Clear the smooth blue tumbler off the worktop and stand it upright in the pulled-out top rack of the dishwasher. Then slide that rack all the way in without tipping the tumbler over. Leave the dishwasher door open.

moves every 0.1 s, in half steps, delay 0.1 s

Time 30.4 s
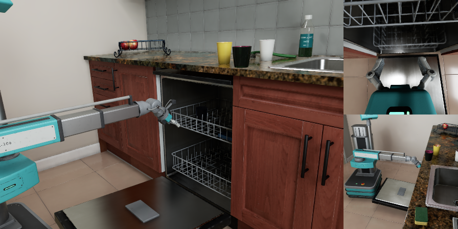C517 R497624616554571545564500423070e452589577

hold
hold
hold
hold
hold
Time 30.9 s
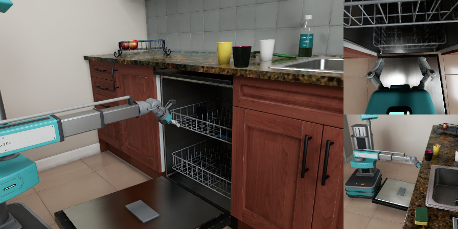C517 R497624616554571545564500423070e452589577

done
